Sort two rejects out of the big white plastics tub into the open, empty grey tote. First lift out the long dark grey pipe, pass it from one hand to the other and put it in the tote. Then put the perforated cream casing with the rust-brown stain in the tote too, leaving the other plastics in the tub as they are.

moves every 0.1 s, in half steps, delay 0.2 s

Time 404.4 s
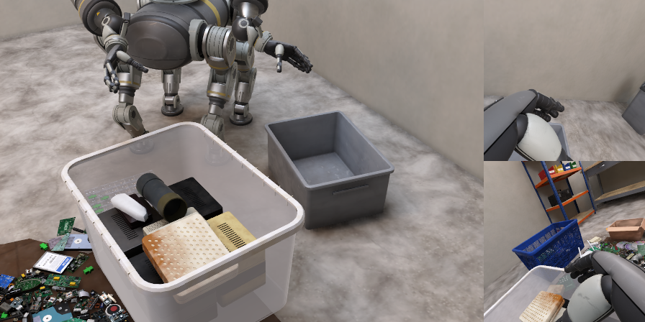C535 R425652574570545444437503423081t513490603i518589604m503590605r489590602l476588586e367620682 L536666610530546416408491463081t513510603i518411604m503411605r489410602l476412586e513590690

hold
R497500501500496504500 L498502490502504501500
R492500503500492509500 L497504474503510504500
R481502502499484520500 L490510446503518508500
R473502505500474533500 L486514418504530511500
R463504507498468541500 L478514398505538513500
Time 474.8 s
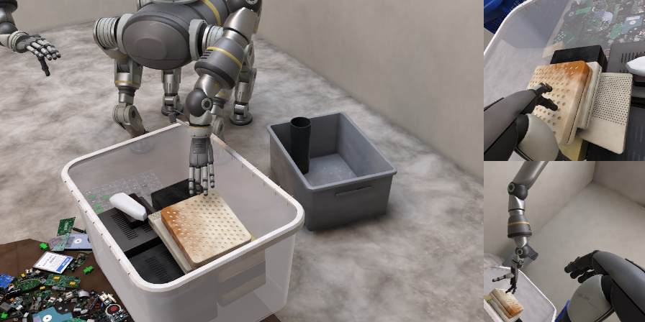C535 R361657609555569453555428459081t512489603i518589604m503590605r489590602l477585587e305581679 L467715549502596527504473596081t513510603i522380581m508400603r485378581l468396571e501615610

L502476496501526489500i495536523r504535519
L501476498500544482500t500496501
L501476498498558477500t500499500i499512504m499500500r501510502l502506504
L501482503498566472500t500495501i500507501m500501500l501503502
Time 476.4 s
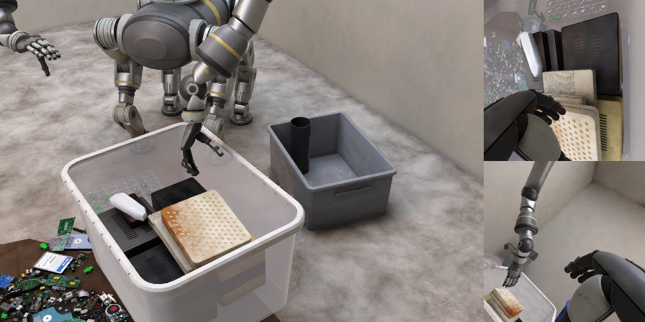C535 R361657609555569453555428459081t512489603i518589604m503590605r489590602l477585587e305581679 L475705547556565448575434498075t512504604i518417605m504417605r490417602l477417588e511602594

L512518503500570469500
L513518502498568468500
L513518502498568468500
L511518501499564470500
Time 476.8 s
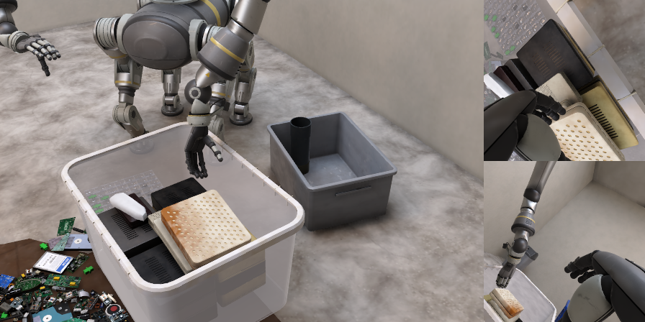C535 R361657609555569453555428459081t512489603i518589604m503590605r489590602l477585587e305581679 L477708547533551421543417464075t512504604i518417605m504417605r490417602l477417588e509601592

L508514502498550477500
L506508501499534484500
L504504500500518491500
hold
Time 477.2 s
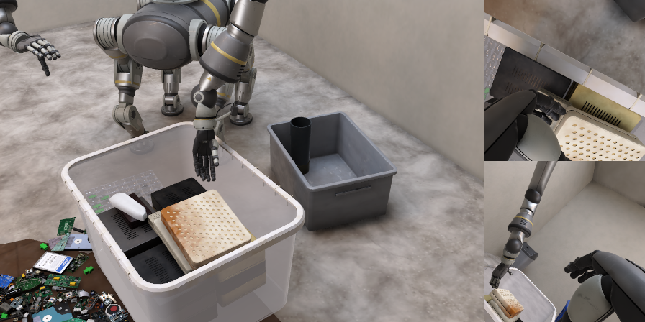C535 R361657609555569453555428459081t512489603i518589604m503590605r489590602l477585587e305581679 L478711547513547413517412455075t512504604i518417605m504417605r490417602l477417588e507601591

hold
hold
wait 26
L498514504498500499500
L497530505496500498500
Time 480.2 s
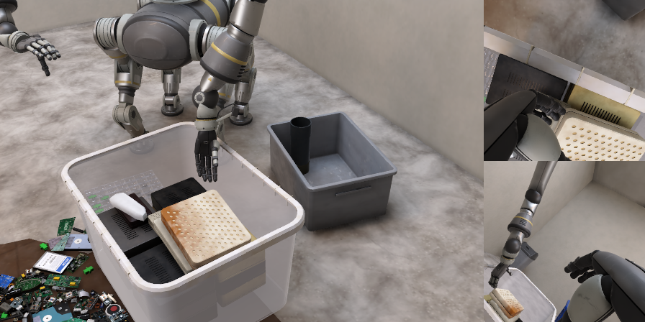C535 R361657609555569453555428459081t512489603i518589604m503590605r489590602l477585587e305581679 L478711547512547412515412455075t512504604i518417605m504417605r490417602l477417588e507601590

L496548509
L494556508497500501500
L493556510
L496546505
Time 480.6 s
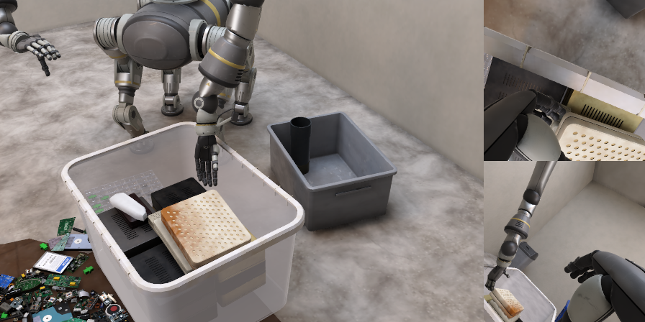C535 R361657609555569453555428459081t512489603i518589604m503590605r489590602l477585587e305581679 L478718548512545412514411456075t512504604i518417605m504417605r490417602l477417588e499608595

L500526491
L502512477
L504506464
L505508462
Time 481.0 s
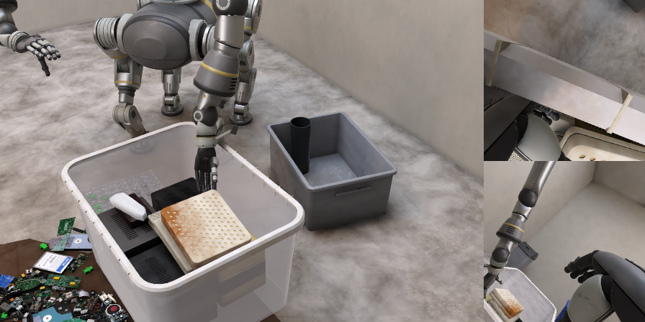C535 R361657609555569453555428459081t512489603i518589604m503590605r489590602l477585587e305581679 L477726547512545411514411457075t512504604i518417605m504417605r490417602l477417588e490613598

L504506469
L504504478
L502500487
L500500496
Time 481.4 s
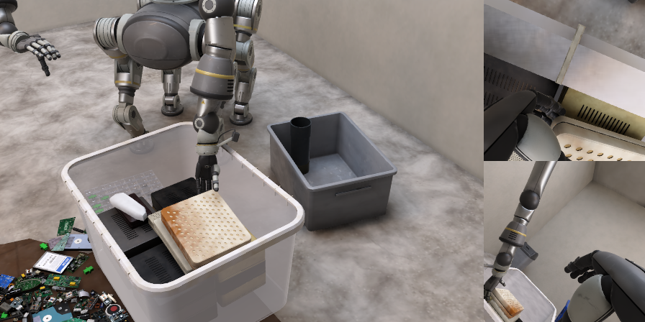C535 R361657609555569453555428459081t512489603i518589604m503590605r489590602l477585587e305581679 L478727540512545411514411457075t512504604i518417605m504417605r490417602l477417588e480616598

hold
hold
hold
hold
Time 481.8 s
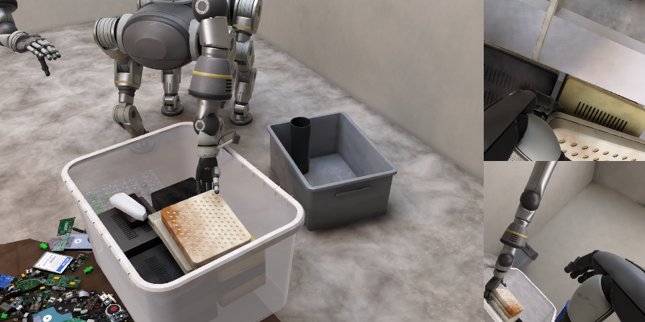C535 R361657609555569453555428459081t512489603i518589604m503590605r489590602l477585587e305581679 L478728539512545411514411457075t512504604i518417605m504417605r490417602l477417588e479616598

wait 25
Lt500498500i500501500m500501500r500501500l500509503
Lt500495500i500505500m500505500r500505500l500515504
Lt500494500i500505500m500505500l500514503
Lt500494500i500505500m500505500r500505500l500509501
Lt500495500i500505500m500505500r500505500l500506500
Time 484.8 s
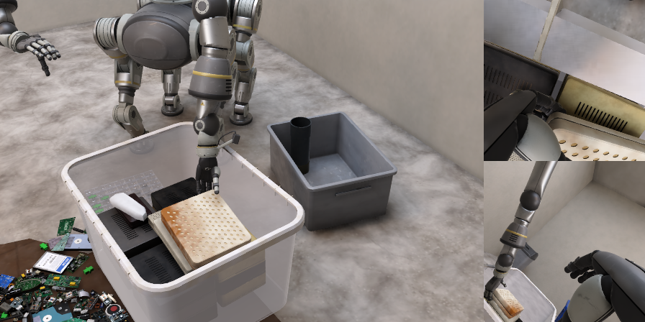C535 R361657609555569453555428459081t512489603i518589604m503590605r489590602l477585587e305581679 L478728539512545411514411457065t513499604i517422605m504421605r490421602l477431591e479616598

Lt500494500i500505500m500505500r500505500l500506500
Lt500495500i500505500m500505500r500505500l500506500
Lt500495500i501500500m500505500r500505500l500506500
Lt500495500i500499500m500505500r500505500l500506500
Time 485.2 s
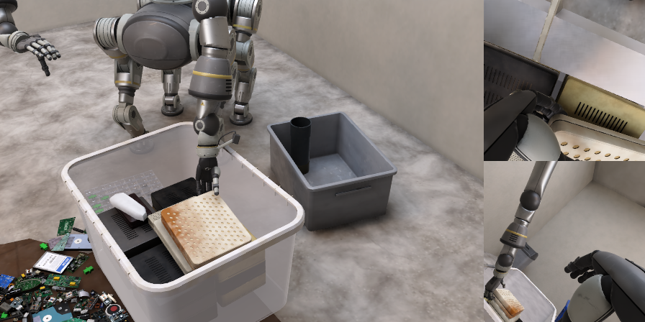C535 R361657609555569453555428459081t512489603i518589604m503590605r489590602l477585587e305581679 L478728539512545411514411457053t513493604i517427605m504427605r490427602l477438591e479616598

Lt500495500i500498500m500505500r499500500l500505500
Lt500495500m500505500r500499500l500505500
Lt500496500m499500500r500498500l500505500
Lt500496500m500499500l500505500
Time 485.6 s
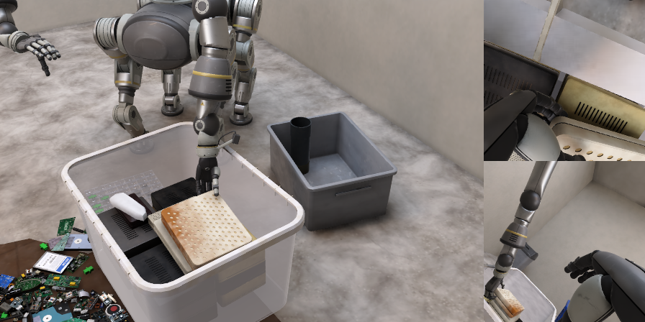C535 R361657609555569453555428459081t512489603i518589604m503590605r489590602l477585587e305581679 L478728539512545411514411457047t513488604i518425605m504431605r489428602l477443591e479616598

Lt500496500l500505500
Lt500496500l500505500
Lt500496500l500505500
Lt500496500l501505500
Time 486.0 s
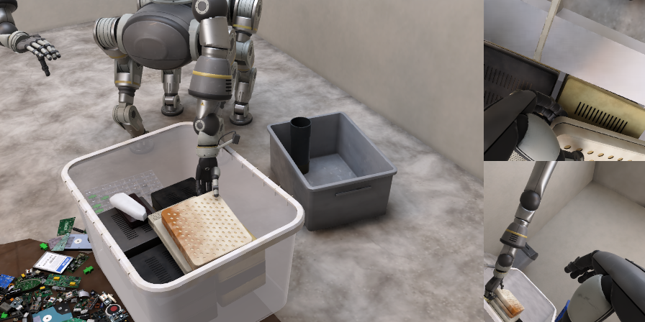C535 R361657609555569453555428459081t512489603i518589604m503590605r489590602l477585587e305581679 L478728539512545411514411457044t513483604i518425605m504429605r489427602l476449592e479616598

Ll501505500
Lt500497500l500504500
Lt500497500l500503500
Lt500497500
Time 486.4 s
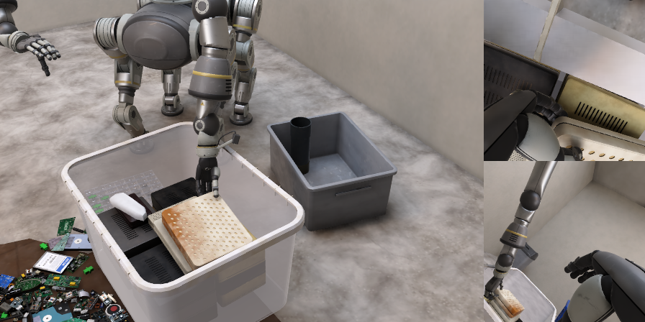C535 R361657609555569453555428459081t512489603i518589604m503590605r489590602l477585587e305581679 L478728539512545411514411457040t513480604i518425605m504429605r489427602l477455592e479616598

Lt500497500
Lt500497500
Lt500499500
Lt501490497i500506500m500504499r500502500l499480501
Lt502477491i500514499m500508498r500503500l500475500
Lt504466483i499521498m500513498r500506500
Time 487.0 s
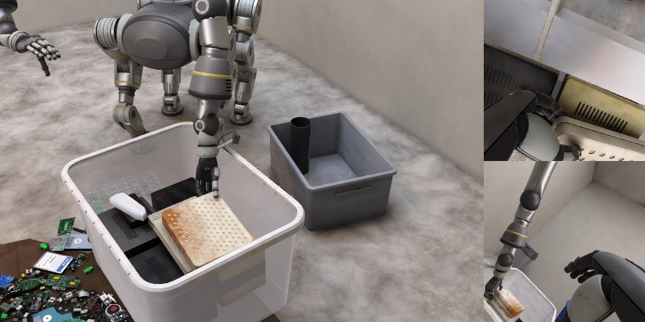C535 R361657609555569453555428459081t512489603i518589604m503590605r489590602l477585587e305581679 L478728539512545411514411457034t513475604i518428605m504429605r489427602l475447593e479616598

L499494502t504468484m500513497
L498486504i499519497m500515497r500507500l501498499
L500468504
L498450508m500514497
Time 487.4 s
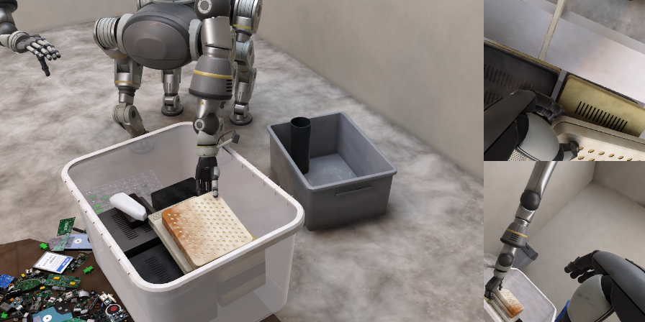C535 R361657609555569453555428459081t512489603i518589604m503590605r489590602l477585587e305581679 L478726540512545411514411457031t513473604i517429605m503429605r489428602l477432592e484614597

L502432510t503468483r501506499e591442459
L498416508
L498404508
L496396509
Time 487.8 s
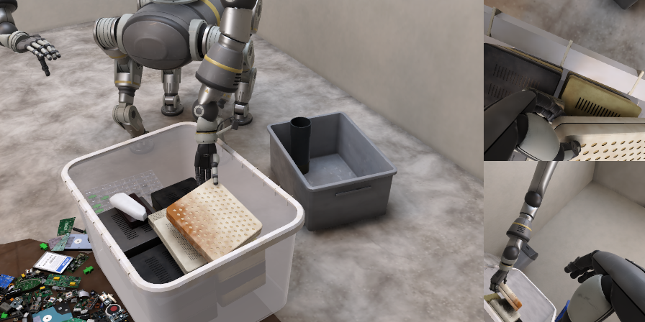C535 R361657609555569453555428459081t512489603i518589604m503590605r489590602l477585587e305581679 L478713541512545412514411456030t515474604i517431605m503431605r489431602l477432592e502602589

L496392509
L495392506
L497396507t500468483i501517498m501511498
L497402505
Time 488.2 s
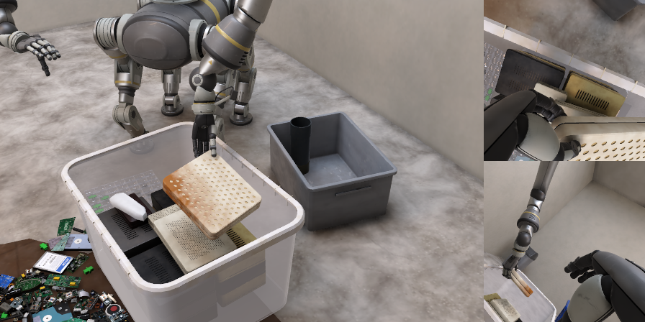C535 R361657609555569453555428459081t512489603i518589604m503590605r489590602l477585587e305581679 L478690543512546412514411456030t515474604i517431605m503431605r489431602l477432592e518588585

L498422504
L497448501e519470498
L498476504
hold
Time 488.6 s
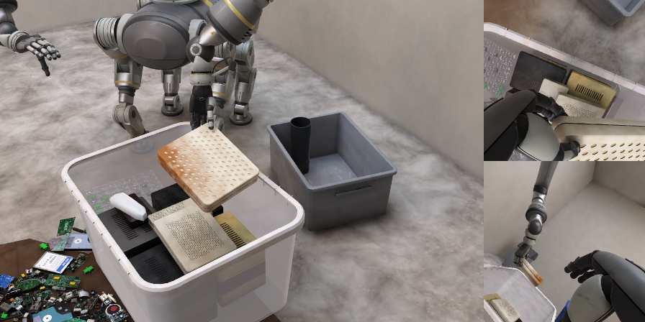C535 R361657609555569453555428459081t512489603i518589604m503590605r489590602l477585587e305581679 L477674544512546412514411456030t514474604i518431605m504431605r490430602l477432592e526578585

L500500500
hold
hold
hold
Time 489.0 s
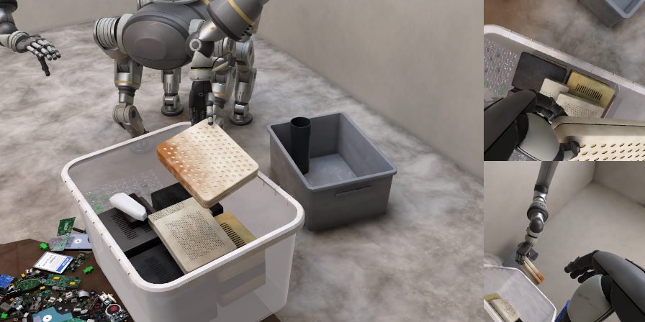C535 R361657609555569453555428459081t512489603i518589604m503590605r489590602l477585587e305581679 L477673544512545412514411456030t514474604i518431605m504431605r490430602l477432592e526577585

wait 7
L500498500t500468484
hold
hold
hold
hold
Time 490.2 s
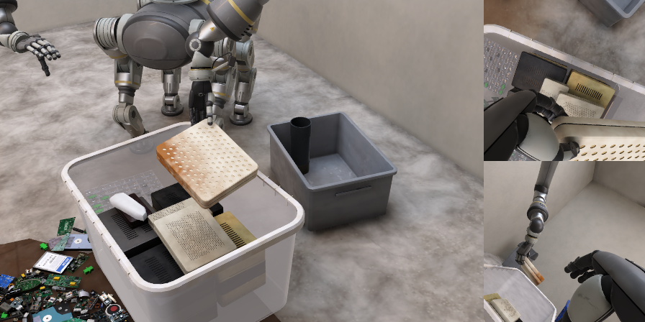C535 R361657609555569453555428459081t512489603i518589604m503590605r489590602l477585587e305581679 L477673544512545412514411456031t512474604i518431605m504431605r490430602l477432592e526577585

hold
hold
hold
hold
hold
hold
hold
hold
hold
hold
hold
Lt503467483
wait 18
Lt504467484
hold
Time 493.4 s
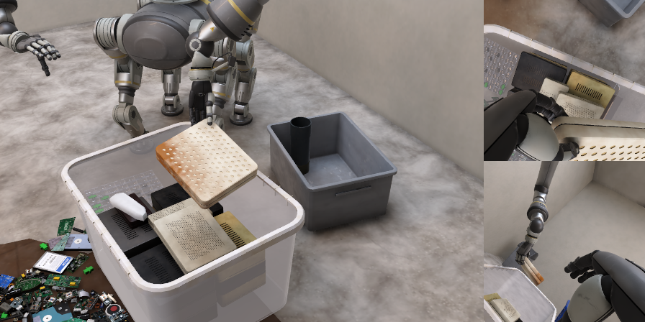C535 R361657609555569453555428459081t512489603i518589604m503590605r489590602l477585587e305581679 L477673544512545412514411456031t512474604i518431605m504431605r490430602l477432592e526577585

hold
hold
hold
hold
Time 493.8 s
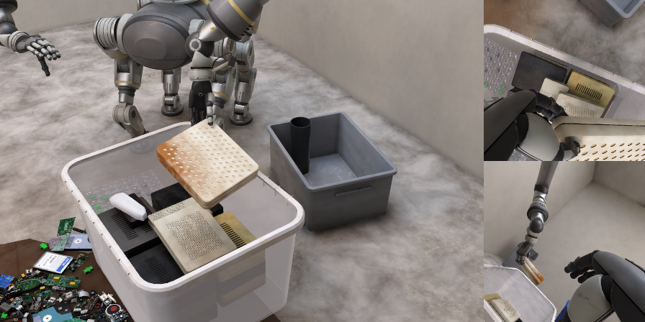C535 R361657609555569453555428459081t512489603i518589604m503590605r489590602l477585587e305581679 L477673544512545412514411456030t514474604i518431605m504431605r490430602l477432592e526577585

hold
hold
hold
hold
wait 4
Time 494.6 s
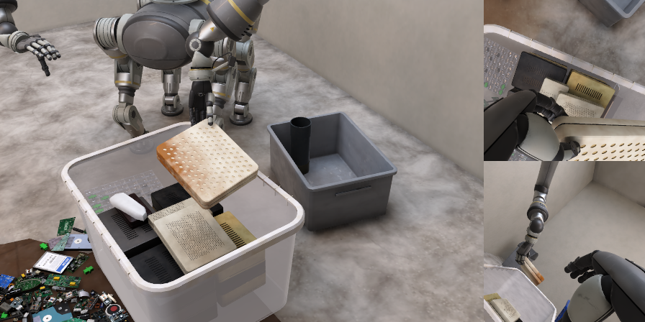C535 R361657609555569453555428459081t512489603i518589604m503590605r489590602l477585587e305581679 L477673544512545412514411456030t514474604i518431605m504431605r490430602l477432592e526577585

hold
hold
hold
hold
Lt502468483m501511499
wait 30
Lt501468483m500512498
hold
hold
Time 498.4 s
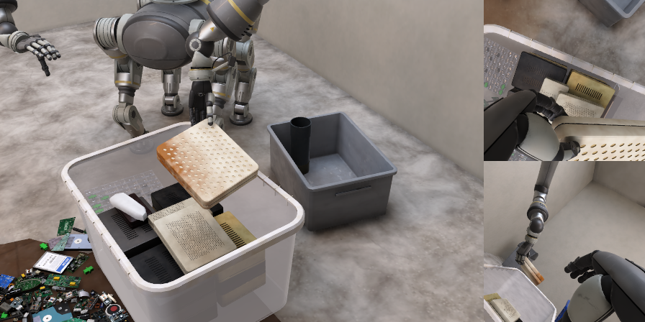C535 R361657609555569453555428459081t512489603i518589604m503590605r489590602l477585587e305581679 L477673544512545412514411456030t514474604i518431605m504430605r490430602l477432592e526577585

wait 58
Lt503468483m499512498
hold
hold
hold
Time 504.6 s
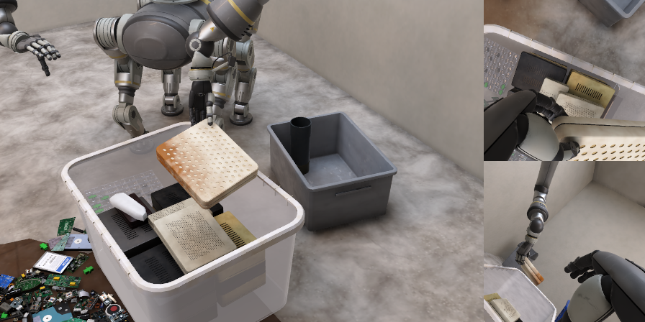C535 R361657609555569453555428459081t512489603i518589604m503590605r489590602l477585587e305581679 L477673544512545412514411456030t513474604i518431605m504430605r490430602l477432592e526577585

hold
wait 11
Le505508509
Le509518522
Le512524530
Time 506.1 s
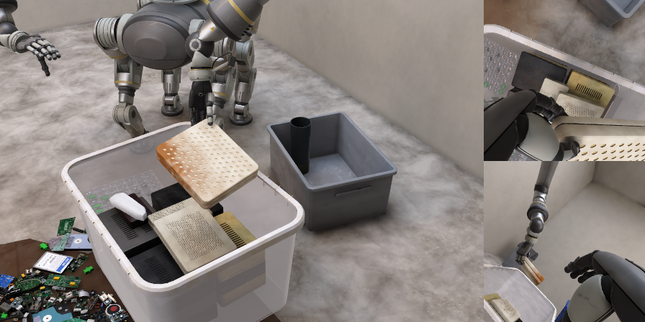C535 R361657609555569453555428459081t512489603i518589604m503590605r489590602l477585587e305581679 L477673544512545412514411456030t513474604i518431605m503430605r490430602l477432592e527578586

L500498500e511524532
Le510524534
Lt502469483e508524535
Le508526535
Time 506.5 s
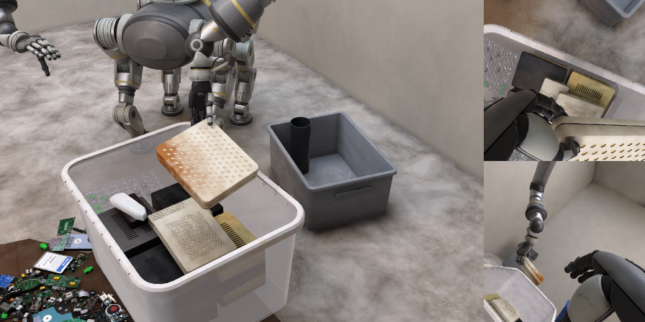C535 R361657609555569453555428459081t512489603i518589604m503590605r489590602l477585587e305581679 L477673544512546412514411456030t513474604i518431605m503430605r490430602l477432592e529582592

Le506526534
Le503526535
Le502526537
Le500528538
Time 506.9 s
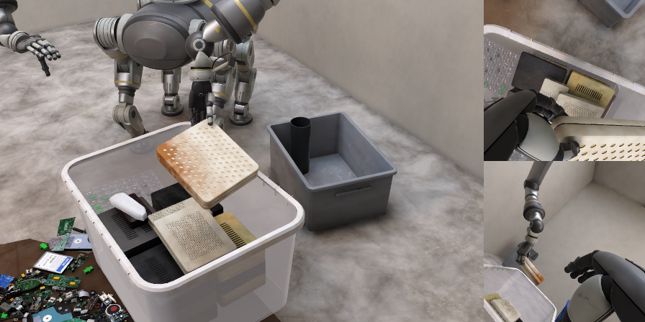C535 R361657609555569453555428459081t512489603i518589604m503590605r489590602l477585587e305581679 L477673544512546412514411456030t513474604i518431605m503430605r490430602l477432592e530588599

Le499530539
L503494504498500499500e501522534
L511484510498496499500e509502522
L520470519500486500500
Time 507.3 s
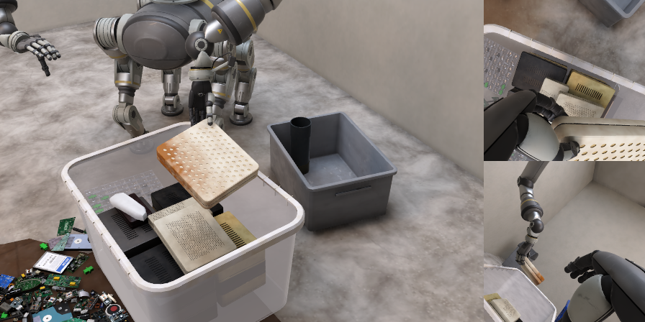C535 R361657609555569453555428459081t512489603i518589604m503590605r489590602l477585587e305582679 L478672545512546412514411456030t513474604i518431605m503430605r490430602l477432592e530593607

L533456529505468503500
L536452535509450504500t501469484m501512498
L534456530513436506500
L529464527515428510500
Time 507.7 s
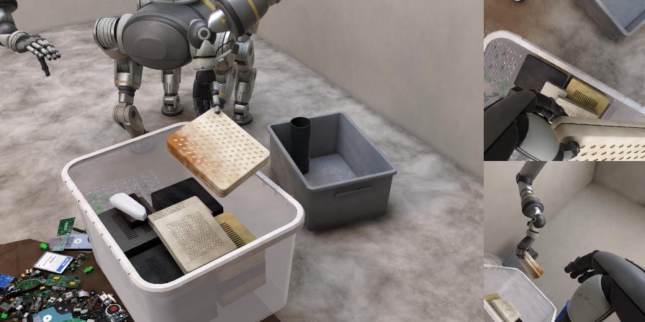C535 R361657609555569453555428459081t512489603i518589604m503590605r489590602l477585587e305581679 L484664550530550418525413457030t513474604i518431605m503430605r490430602l477432592e535589609

L527470522514424513500
L528474520514422513500
L528476520513422515500
L529476518510422516500
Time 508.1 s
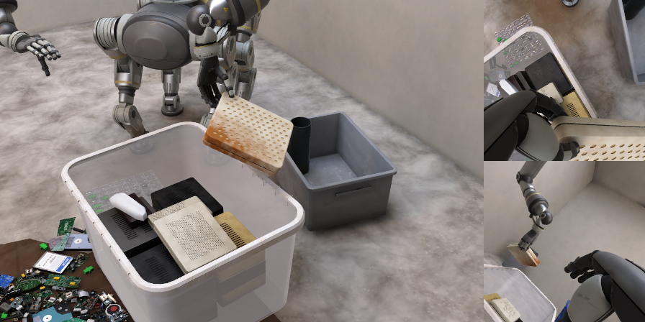C535 R361657609555569453555428459081t512489603i518589604m503590605r489590602l477585587e305581679 L491658557562562451554422469030t513474604i518431605m504430605r490430602l477432592e536587610

L532478520507422517500
L534480521507422519500
L536482522504424520500
L536482522502424519500
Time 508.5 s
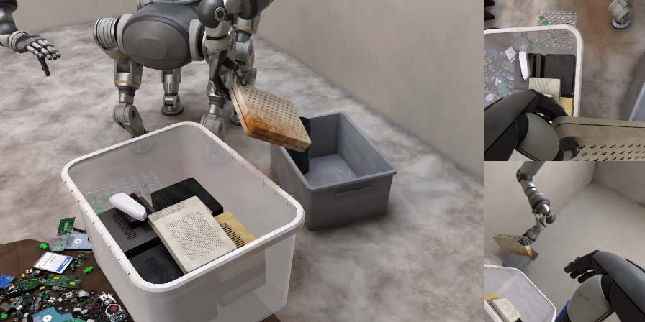C535 R361657609555569453555428459081t512489603i518589604m503590605r489590602l477585587e305581679 L498654562568573495573432502030t513474604i518431605m504430605r490430602l477432592e540583613

L537482525498424519500
L539484525496424518500
L537488525492430516500e531444542
L533490523491436514500e520480565
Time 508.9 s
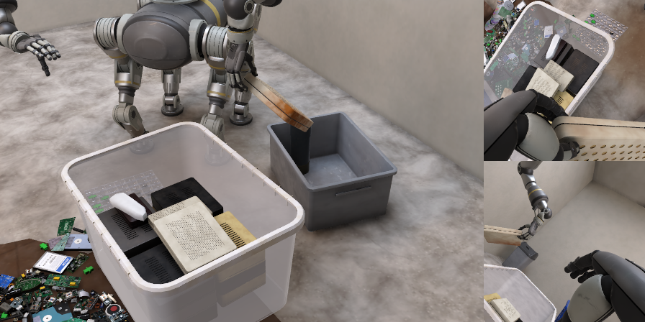C535 R361657609555569453555428459081t512489603i518589604m503590605r489590602l477585587e305581679 L506651569550582528570443543030t513474604i518431605m504430605r490430602l477432592e548570619

L535490528489434513500
L542490532486428511500
L548492534480424508500
L548492534480424506500
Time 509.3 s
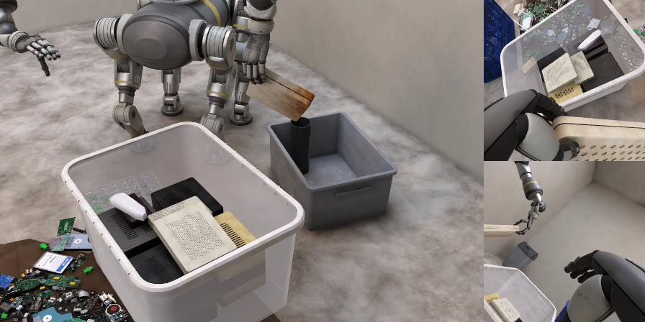C535 R361657609555569453555428459081t512489603i518589604m503590605r489590602l477585587e305581679 L513649575522589540544454577030t513474604i518431605m504430605r490430602l477432592e550571638

L547494536479424503500
L544498537480424499500e452534604
L542502538479424497500e442536597
L540504537478424494500
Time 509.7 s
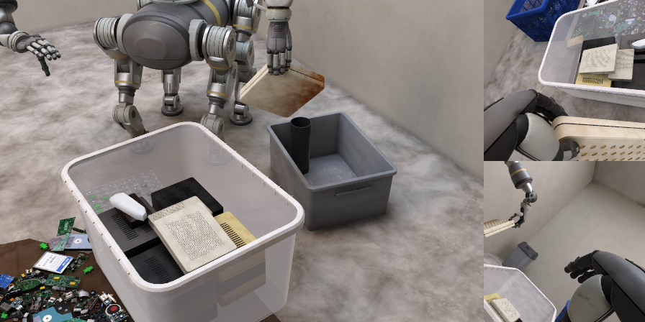C535 R361657609555569453555428459081t512489603i518589604m503590605r489590602l477585587e305581679 L523648583497596529488471595030t513474604i518431605m504430605r490430602l477432592e541579664

L538506536480424490500
L538510536484426488500
L536514535485426484500
L534516534488424483500
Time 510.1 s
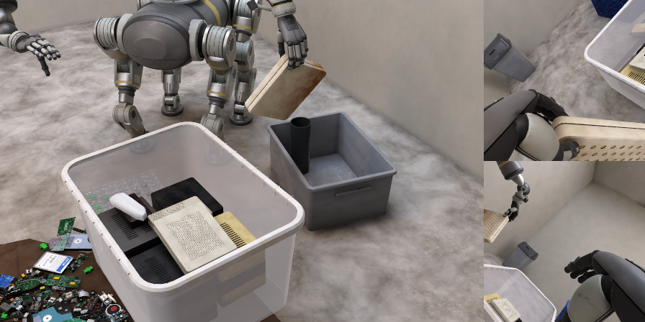C535 R361657609555569453555428459081t512489603i518589604m503590605r489590602l477585587e305581679 L530650590492599513442485580030t513474604i518431605m504430605r490430602l477432592e524590681

L532522531491424482500e423558503
L530528530494424480500e465536485
L527530526498424477500e481534471
L527534522498424477500e484540455
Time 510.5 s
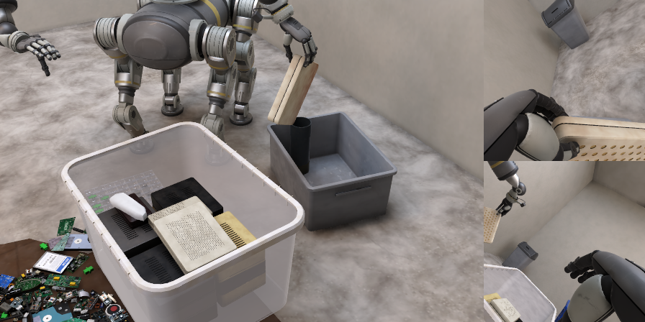C535 R361657609555569453555428459081t512489603i518589604m503590605r489590602l477585587e305581679 L538656597503600503405502530031t513474604i518431605m504430605r490430602l477432592e508602683

L523546518501428479500e476548444
L520554514505434480500e487544436
L513552511507450486500e496532445
L510540507506470492500
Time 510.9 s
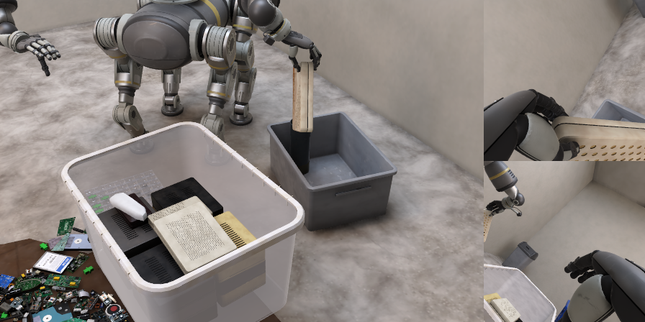C535 R361657609555569453555428459081t512489603i518589604m503590605r489590602l477585587e305581679 L543664601514599508402515485031t513474604i518431605m504430605r490430602l477432592e504611672

L503522504504486497500
L502508501
L500500500
hold
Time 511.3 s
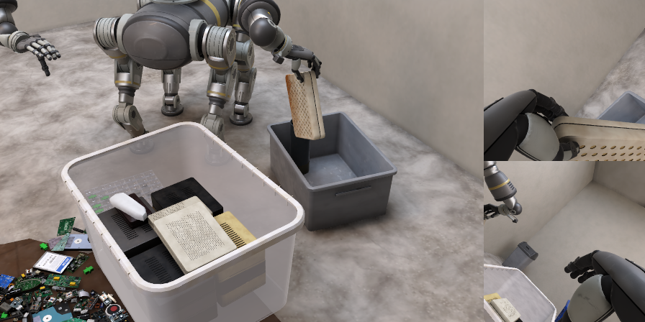C535 R361657609555569453555428459081t512489603i518589604m503590605r489590602l477585587e305581679 L544670602516598513406519472031t513474604i518431605m504430605r490430602l477432592e503614667

hold
hold
hold
hold
hold
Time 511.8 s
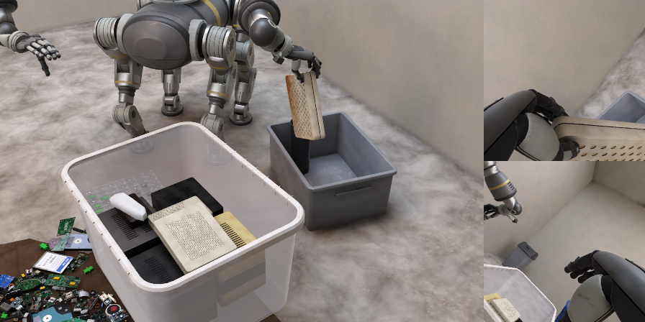C535 R361657609555569453555428459081t512489603i518589604m503590605r489590602l477585587e305581679 L544670602516598513406519472031t513474604i518431605m504430605r490430602l477432592e503614667

Lt502469485r500506499
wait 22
L500520500499498497500
L500546500495498496500
L500572500495498496500
